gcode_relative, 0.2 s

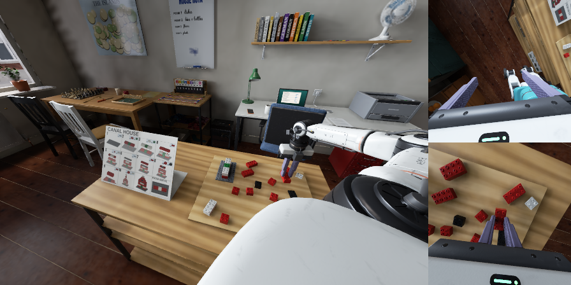R 187 -694 75, 0 0 -100, -83 -56 0, 25. L 358 257 494, 0 0 -100, 0 -100 0, 128. Base. Head -49 33. Camera 127 -67 599, 55 -64 -55, -76 -65 0

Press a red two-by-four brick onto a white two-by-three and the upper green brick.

T1 G91 G1 X36.3 Y21.2 Z10.5 A0.0 B0.0 C-0.9 S0.3
